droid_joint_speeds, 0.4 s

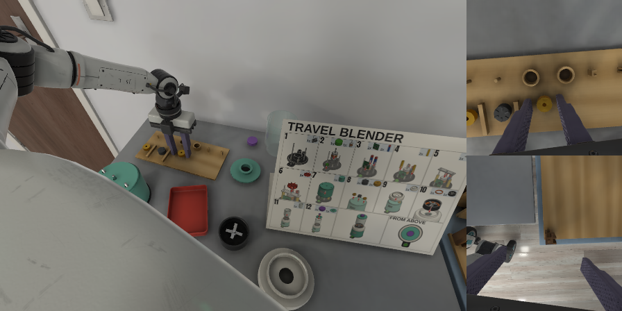R joints 43 92 -42 123 -88 90 22, 329 -410 964, 0 0 -100, 18 -98 0, 128. L joints 86 67 -118 79 -84 59 31, 442 492 785, 0 -1 -100, 36 -93 1, 42. Torso joints 391. Base. Head 36 49. Camera 133 46 1357, 53 39 -75, 59 -81 0

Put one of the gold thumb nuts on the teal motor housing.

[0.00, 0.00, 0.00, 0.00, 0.00, 0.00, 0.00, 0.00, -0.01, -0.01, 0.00, -0.01, 0.00, -0.01, 0.00, 0.99, 0.000, 0.000, 0.000, 0.000, 0.00, 0.00]
